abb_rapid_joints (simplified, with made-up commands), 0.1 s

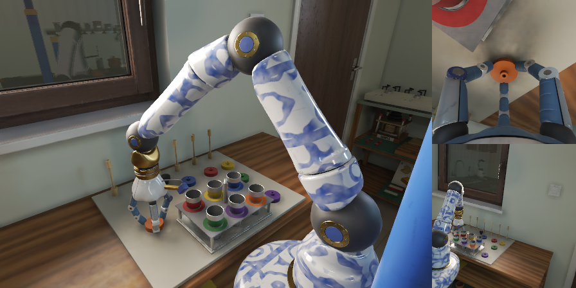R joints -9 30 18 107 -12 45 -68, 471 173 29, 0 0 -100, -19 98 0, 43, tips 0 -30 146, 26 16 146, -25 15 146. Torso joints 430. Base. Camera -76 410 522, 69 -59 -42, -65 -76 0
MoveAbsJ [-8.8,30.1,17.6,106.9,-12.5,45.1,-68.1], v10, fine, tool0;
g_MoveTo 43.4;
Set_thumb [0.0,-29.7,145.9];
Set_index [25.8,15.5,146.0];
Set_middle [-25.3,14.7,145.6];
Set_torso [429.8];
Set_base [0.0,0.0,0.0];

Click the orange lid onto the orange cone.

MoveAbsJ [-8.8,30.0,17.7,106.9,-12.4,45.2,-68.1], v10, fine, tool0;
g_MoveTo 27.7;
Set_thumb [0.0,-5.0,135.1];
Set_index [-4.9,-2.4,128.2];
Set_middle [5.4,-3.2,127.7];
